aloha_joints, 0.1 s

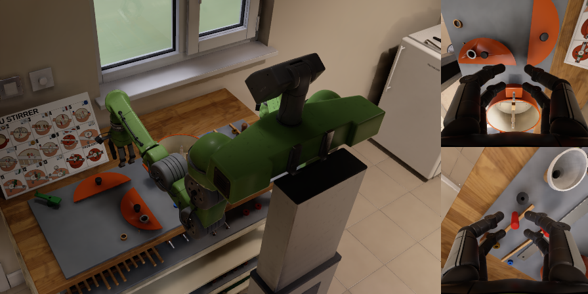R joints 24 -2 75 40 121 147 -38, 503 -387 111, 0 0 -100, -71 71 0, 34, tips 18 -25 147, 18 25 147, -18 25 146, -18 -25 146. L joints 6 9 90 15 117 151 -69, 560 248 201, 0 1 -100, 100 0 0, 31, tips 18 23 146, 18 -23 147, -18 -23 147, -18 23 147. Torso joints 698. Base. Camera -627 738 1367, 59 -47 -65, -57 -82 7
[0.103, 0.156, 1.577, 0.261, 2.043, 2.635, -1.202, 0.24, 0.018, 0.023, 0.146, 0.018, -0.023, 0.147, -0.018, -0.023, 0.147, -0.018, 0.023, 0.147, 0.423, -0.038, 1.306, 0.695, 2.105, 2.565, -0.672, 0.27, 0.018, -0.025, 0.147, 0.018, 0.025, 0.147, -0.018, 0.025, 0.146, -0.018, -0.025, 0.146, 0.698, 0.000, 0.000, 0.000]

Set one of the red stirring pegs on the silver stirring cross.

[0.103, 0.156, 1.577, 0.261, 2.043, 2.635, -1.202, 0.25, 0.018, 0.023, 0.146, 0.018, -0.024, 0.146, -0.018, -0.023, 0.147, -0.018, 0.023, 0.147, 0.422, -0.039, 1.290, 0.707, 2.114, 2.554, -0.662, 0.27, 0.018, -0.025, 0.147, 0.018, 0.025, 0.147, -0.018, 0.025, 0.146, -0.018, -0.025, 0.146, 0.698, 0.000, 0.000, 0.000]
